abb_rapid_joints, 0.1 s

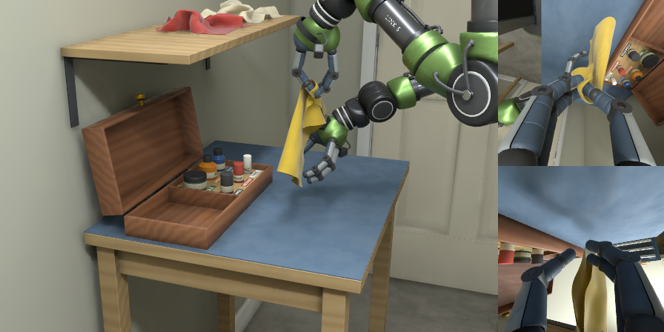R joints -22 -25 97 -19 -12 -98, 388 -26 78, 32 70 -64, -91 42 0, 15, tips 0 -17 146, 12 15 147, -12 15 147. L joints -38 -14 137 -20 -85 -131, 359 20 283, 4 -26 -97, 98 18 0, 0, tips 0 8 146, 12 -5 146, -12 -4 148. Torso joints 799. Base. Camera 92 1270 559, 30 -90 -33, -95 -31 0
T_ROB_R: MoveAbsJ [-22.0,-25.5,97.1,-19.0,-11.8,-97.6], vmax, fine, tool0;
T_ROB_R: g_MoveTo 14.8;
T_ROB_R: Set_thumb [0.0,-16.6,145.6];
T_ROB_R: Set_index [11.5,15.4,146.7];
T_ROB_R: Set_middle [-11.5,15.3,146.6];
T_ROB_L: MoveAbsJ [-38.0,-14.5,136.7,-20.2,-84.7,-131.2], vmax, fine, tool0;
T_ROB_L: g_MoveTo 0.0;
T_ROB_L: Set_thumb [0.0,7.8,146.2];
T_ROB_L: Set_index [11.5,-4.9,146.3];
T_ROB_L: Set_middle [-11.5,-3.7,148.0];
Set_torso [798.8];
Set_base [0.0,0.0,0.0];

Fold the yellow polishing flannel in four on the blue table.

T_ROB_R: MoveAbsJ [-22.4,-25.4,97.1,-20.2,-12.0,-96.2], vmax, fine, tool0;
T_ROB_R: g_MoveTo 14.9;
T_ROB_R: Set_thumb [0.0,-17.0,145.5];
T_ROB_R: Set_index [11.5,15.8,146.9];
T_ROB_R: Set_middle [-11.5,15.5,146.5];
T_ROB_L: Set_thumb [0.0,-11.6,136.7];
T_ROB_L: Set_index [11.5,8.2,139.9];
T_ROB_L: Set_middle [-11.5,12.7,139.8];
